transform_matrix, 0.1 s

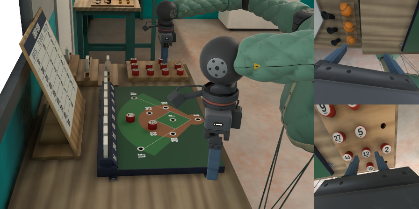R 627 -398 891, 0 0 -100, 24 -97 0, 46. L 419 591 1062, 0 0 -100, 0 -100 0, 110. Base. Camera 457 1313 1538, 10 -89 -45, -99 -13 4
right matrix: 0.970 0.242 0.001 0.627 0.242 -0.970 0.003 -0.398 0.002 -0.003 -1.000 0.891; gripper: 0.046
left matrix: 1.000 0.001 -0.003 0.419 0.001 -1.000 -0.002 0.591 -0.003 0.002 -1.000 1.062; gripper: 0.110
base: 0.000 0.000 0.000

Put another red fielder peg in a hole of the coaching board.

right matrix: 0.970 0.242 0.001 0.627 0.242 -0.970 0.003 -0.399 0.002 -0.003 -1.000 0.884
left matrix: 1.000 0.001 -0.002 0.419 0.001 -1.000 -0.001 0.591 -0.002 0.001 -1.000 1.062
